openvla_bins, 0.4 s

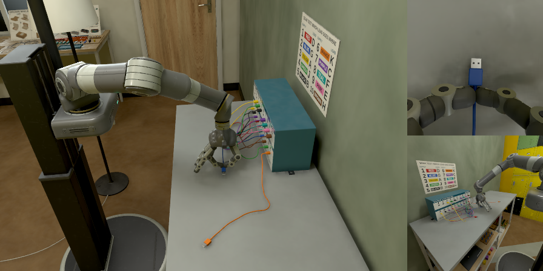R 83 130 1349, 4 93 37, -100 3 5, 0, tips 0 -11 159, 30 111 168, 0 9 161, -30 111 167. Base. Camera 893, -5 -83 -55

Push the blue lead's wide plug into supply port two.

128 128 129 128 128 128 0 128 124 131 128 120 132 128 134 133 128 120 132 128 128 128
